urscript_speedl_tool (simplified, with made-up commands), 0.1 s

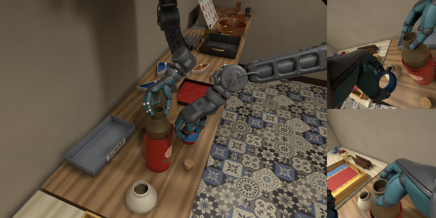R -4 521 626, 6 73 -68, -100 0 -8, 34, tips 14 22 124, 24 70 125, 6 73 125, -10 40 60. L 99 517 526, 0 100 0, 95 0 31, 44, tips 15 -16 124, 24 -75 126, 6 -74 125, -10 -43 56. Base. Camera 802, 2 63 78, 100 -3 0

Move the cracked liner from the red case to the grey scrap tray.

right: speedl(in_tool([0.140, 0.008, -0.162, 0.00, 0.00, 0.00]), a=5)
right: rq_move(202)
right: set_thumb([0.000, 0.000, 0.000])
right: set_index([0.000, 0.000, 0.000])
right: set_middle([0.000, 0.000, 0.000])
right: set_ring([0.000, 0.010, -0.018])
left: speedl(in_tool([0.000, 0.000, 0.000, 0.00, 0.00, 0.00]), a=5)
left: rq_move(177)
left: set_thumb([0.000, 0.000, 0.000])
left: set_index([0.000, 0.000, 0.000])
left: set_middle([0.000, 0.000, 0.000])
left: set_ring([0.000, 0.000, 0.000])
set_base([0.000, 0.000, 0.00])
